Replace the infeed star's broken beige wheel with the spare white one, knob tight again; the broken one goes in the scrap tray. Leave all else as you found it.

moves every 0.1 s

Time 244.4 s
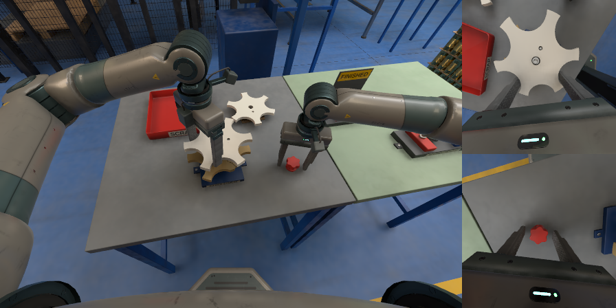C553 R552642343500600500402500520074e631569312 L482612335499600500565500424104e401568333 E500553

R491461497497507501500 L494465499e489448501
R481459496493513502500e486482515 L481465497e474441493
R469461495488522504500e479486520 L460469495e454448481
R458464495484529506500e475489522 L439478494500500499500e436456466
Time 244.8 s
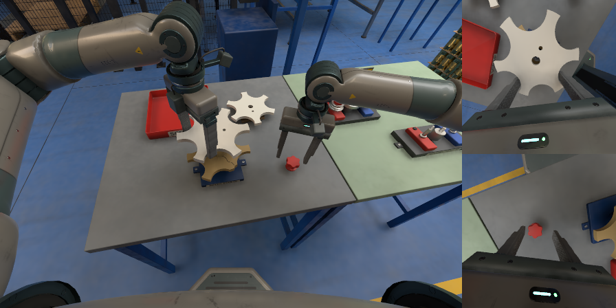C553 R547630342497600494405499531074e628564315 L477602335499600500565501424104e394551332 E500553

R451469494482534509500 L424490492e424476454
R448473494482536511500 L416501491
R448475495483538513500 L415511490
R449477497484538515500 L417521490
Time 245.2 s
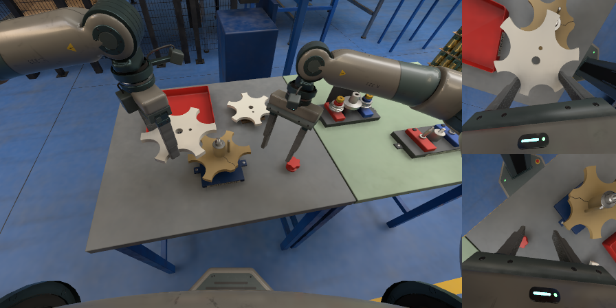C553 R532621341482596479424500565074e623563320 L453601333500600500565500424104e371546316 E500553

R450478498486539518500 L421532491
R449479500488539519500 L427542492
R449479501490539521500 L435553492e456524440
R448480502492538521500 L446562493e466525448
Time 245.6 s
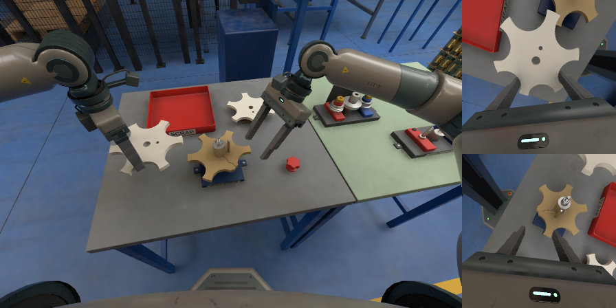C553 R516615341455587480458499591074e623568319 L429614331500600499565499424104e352554296 E500553

R447480504494538522500 L459569495e477526460
R446482505496536522500 L472569496e487528473
R445485505498534521500 L484561498e495528485
R450491504500528518500 L493548498e499523493
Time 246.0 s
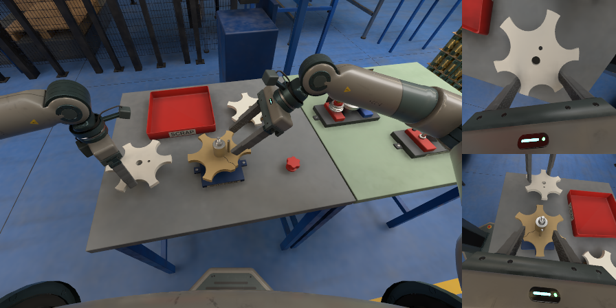C553 R499610343432573499498499600074e625574317 L418635330500600499565499424104e346563285 E500553

R461502501501521514500 L498533499
R475514500501513509500 L500521499
R488525499
R496529499e498519494
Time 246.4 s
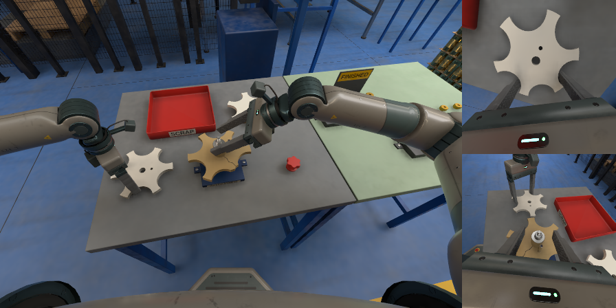C553 R489612343425565513516500599074e622582316 L417644330500600499565500424104e346567284 E500553

R499526499
R501518499
R501510499
R501504499
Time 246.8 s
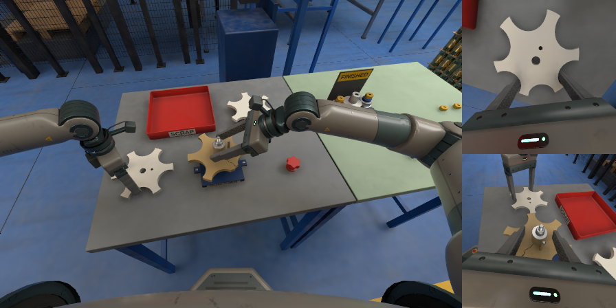C553 R488620343424564513517500599074e621586315 L417645330500600500565500424104e346567284 E500553

hold
hold
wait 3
L502498499
L503498499
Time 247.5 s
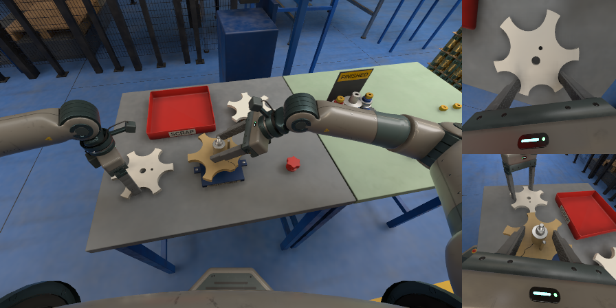C553 R488620344424564513517500599074e621586315 L417645330500600500565500424104e346567284 E500553

hold
hold
hold
hold
R501499499500500500460 L501499499501500500524
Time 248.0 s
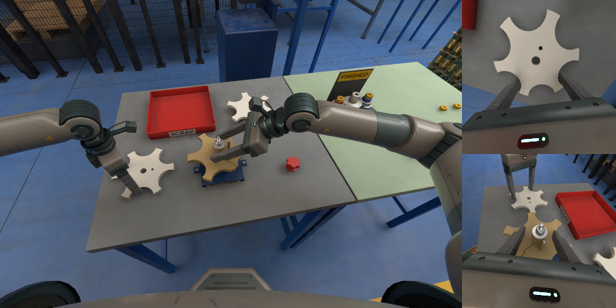C553 R488620343424564513517500599074e621586315 L417645330500600500565500424104e347567285 E500553

R501499499500500500460
R501499499500500500460
R501499499500500500460 L500499499500500500500
hold
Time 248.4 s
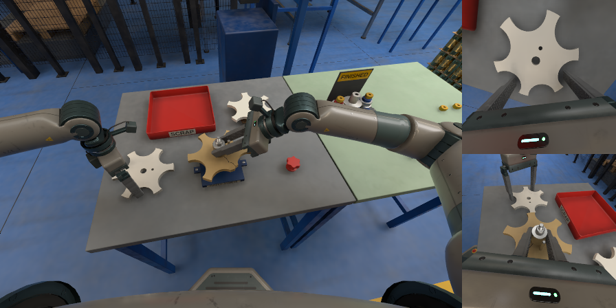C553 R488620344424564513517500599035e621586315 L417645330500600500565500424128e346567284 E500553

hold
R501495499 L501494499
R501485499 L501482499
R501474499 L508468499
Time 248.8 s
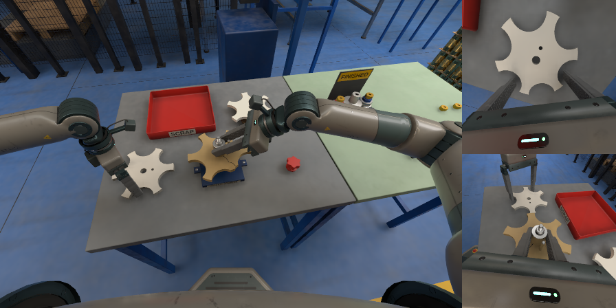C553 R488618343425564513517500599035e621585315 L417642330500600500565500424128e346566284 E500553

R500465499 L521455501
R501461498 L539450502
R501460498 L558454504e534487555
R504461500 L571462506
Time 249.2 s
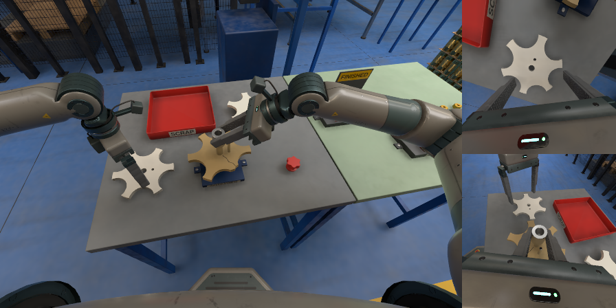C553 R488607344425564513517500599035e621579318 L430628331500600500565500424128e351563293 E500553

R510466503 L579471506
R523476509 L582478506
R541489518e531488479 L584484506
R557503526e540494468 L585490506
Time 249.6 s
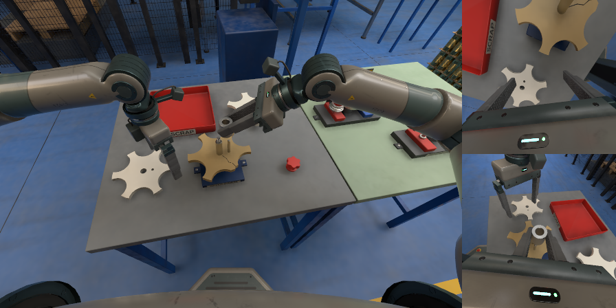C553 R496600347425565513517500599035e625574316 L455621333499600500565500424128e370561315 E500553

R567513531e544499461 L585495506500501499500
R571521533 L577503506
R572525533 L562512504
R571529533 L541518502
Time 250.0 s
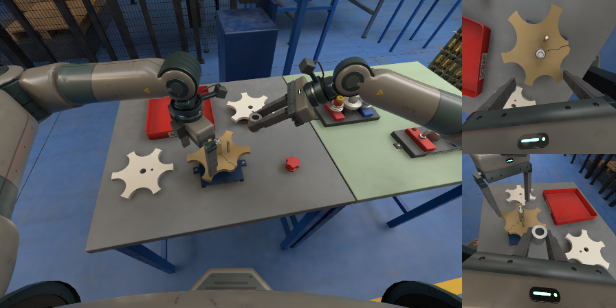C553 R518607358424564513517500599035e637574303 L478623335499600500564500423128e392562330 E500553

R569532532 L522518500
R567535531 L509514500
R565538530 L502508499
R562542529
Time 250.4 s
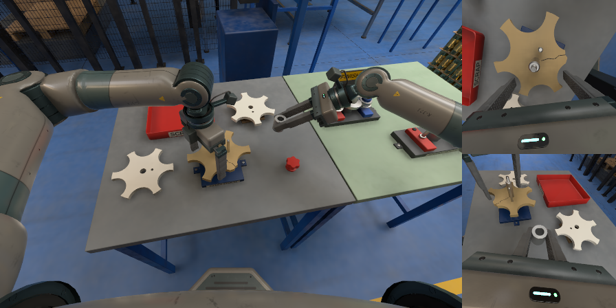C553 R539618368424564513517500599035e644578294 L482627335500600500564500423128e397566332 E500553

R556547526
R545549521
R530546513
R515539506
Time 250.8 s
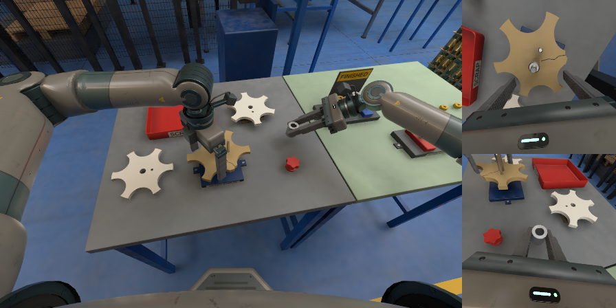C553 R553634375424564513517500599035e644584290 L482627335500600500564500423128e397566332 E500553

R505529501
R501518499e496506502
R499509499
hold
